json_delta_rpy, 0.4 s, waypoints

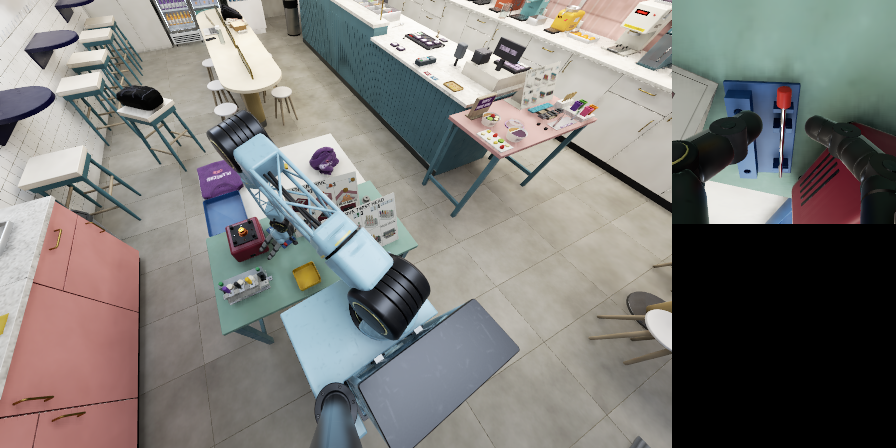R 656 111 83, 21 6 -98, -25 97 0, 36, tips 0 -31 176, 30 119 162, 0 29 178, -30 124 157. Base. Camera 1 167 1163, 47 -28 -84, -51 -86 0

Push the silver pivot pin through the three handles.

{"arm": {"position": {"x": 0.4, "y": -0.3, "z": -33.2}, "rotation": {"roll": -0.1, "pitch": -0.2, "yaw": 0.2}, "grip": 0.13, "thumb": {"thumb_x": 0.0, "thumb_y": 9.4, "thumb_z": -2.0}, "index": {"index_x": 0.0, "index_y": 5.0, "index_z": -4.0}, "middle": {"middle_x": 0.0, "middle_y": -12.0, "middle_z": -3.0}, "ring": {"ring_x": 0.0, "ring_y": -2.0, "ring_z": 2.0}}, "base": {"forward": 0.2, "left": 0.0, "turn_left": 0.0}}
